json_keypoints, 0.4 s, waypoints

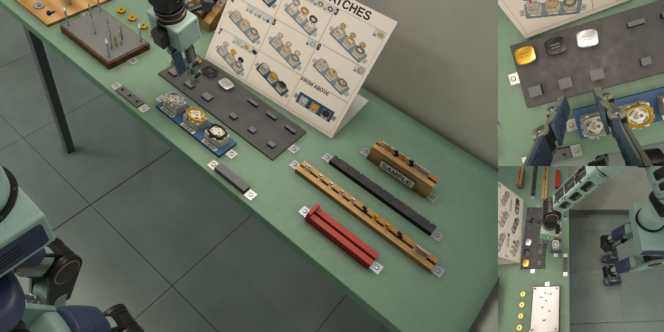R 564 82 907, 24 1 -97, 0 -100 -1, 39. Base. Camera -3 -536 1616, 51 36 -78, 67 -73 11
{"arm": {"points": [535.0, 81.2, 1023.8, 564.1, 111.3, 907.5, 564.2, 52.4, 907.2]}, "base": [0.0, 0.0, 0.000]}

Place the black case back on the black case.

{"arm": {"points": [635.7, 104.0, 1006.1, 661.5, 137.7, 889.2, 661.9, 71.7, 888.8]}, "base": [-0.2, -0.1, 0.000]}
